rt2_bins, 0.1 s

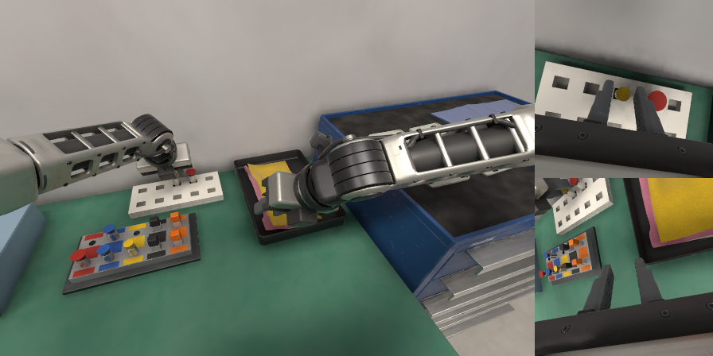R 411 -139 130, 56 32 -76, -5 -91 -42, 29. L 678 31 60, 54 -3 -84, -5 -100 0, 28. Base. Head -20 40. Camera 120 -29 466, 72 -26 -64, -34 -94 0

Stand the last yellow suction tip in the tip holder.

0 128 128 128 128 128 128 188 128 128 126 128 128 128 190 128 128 128 128 128
